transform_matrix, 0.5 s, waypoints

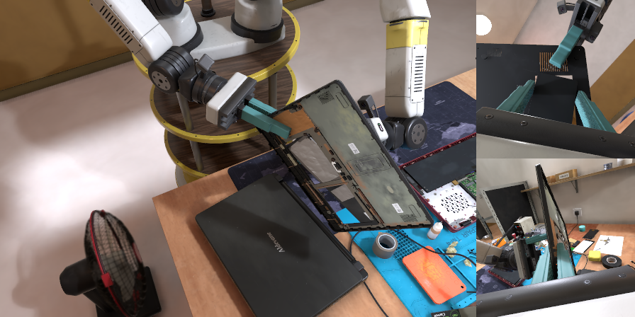R 669 40 313, 67 71 -20, 73 -69 1, 8. L 700 84 273, 21 -92 32, -33 -38 -86, 76. Camera 1109 -110 781, -64 8 -76, 22 97 -8
right matrix: 0.133 0.727 0.674 0.669 0.153 -0.687 0.711 0.040 0.979 0.008 -0.203 0.313; gripper: 0.008
left matrix: -0.919 -0.332 0.214 0.700 -0.078 -0.380 -0.922 0.084 0.388 -0.863 0.323 0.273; gripper: 0.076

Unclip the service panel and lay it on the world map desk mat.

right matrix: 0.133 0.750 0.648 0.664 0.151 -0.662 0.735 0.045 0.980 0.000 -0.201 0.312; gripper: 0.000
left matrix: -0.823 -0.466 0.326 0.659 -0.180 -0.330 -0.927 0.123 0.539 -0.821 0.187 0.253; gripper: 0.066
